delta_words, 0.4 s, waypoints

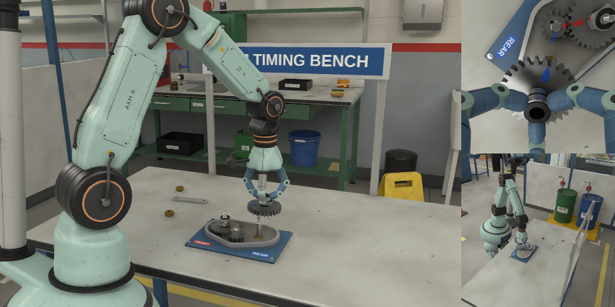R 79 453 1061, 0 100 -1, 20 1 98, 21, tips 0 -19 131, 16 9 131, -16 8 132. Base. Camera 581, -1 29 96, 100 2 0

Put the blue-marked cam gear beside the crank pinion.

R left 15 down 14 away 17 ccw 13 close 15t500513491i480490484m521491483
